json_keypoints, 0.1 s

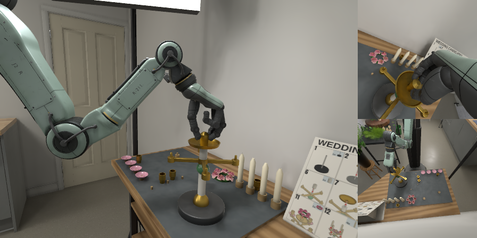R 598 -209 1127, 0 1 -100, 92 -38 -1, 22, tips 17 36 148, 31 77 150, 8 77 150, -13 50 70. Base. Camera 211 -643 1277, 55 82 -18, 83 -55 3
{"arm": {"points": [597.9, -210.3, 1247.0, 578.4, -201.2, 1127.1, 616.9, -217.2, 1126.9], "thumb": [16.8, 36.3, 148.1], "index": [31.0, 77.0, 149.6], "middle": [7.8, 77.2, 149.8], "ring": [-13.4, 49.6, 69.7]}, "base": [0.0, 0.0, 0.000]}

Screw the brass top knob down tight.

{"arm": {"points": [599.1, -208.6, 1247.2, 589.2, -199.3, 1127.2, 608.2, -218.0, 1127.1], "thumb": [21.7, 45.3, 146.1], "index": [30.1, 73.2, 148.6], "middle": [7.6, 72.9, 148.5], "ring": [-13.3, 50.5, 68.1]}}
